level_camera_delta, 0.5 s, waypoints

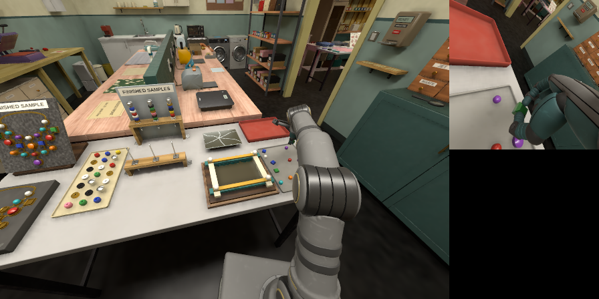R 314 446 534, 0 100 0, 71 0 71, 6, tips 15 25 90, 15 51 92, 5 37 55. Base. Head 8 42. Camera 528, 0 68 74, 100 0 0

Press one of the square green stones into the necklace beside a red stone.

R426428488500496500494t500509496i501492496m500500499 B500500500
